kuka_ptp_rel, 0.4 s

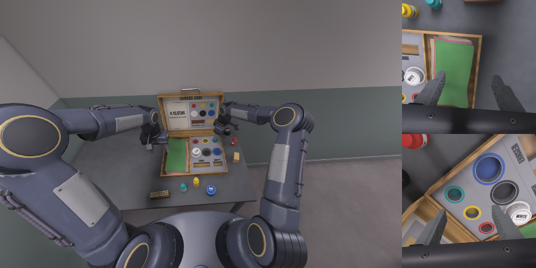R joints 6 54 19 73 -34 55 -35, 603 -135 136, 9 15 -99, -85 52 0, 66. L joints -20 23 -12 105 -18 56 19, 436 180 233, 1 0 -100, 0 100 0, 69. Torso joints 570. Base. Head -3 49. Camera 52 -4 781, 66 -3 -75, -5 -100 0

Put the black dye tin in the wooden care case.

R: PTP_REL {A1 8.13, A2 1.07, A3 2.66, A4 -7.44, A5 3.32, A6 1.79, A7 -10.44}
R: GRIP(70.6)
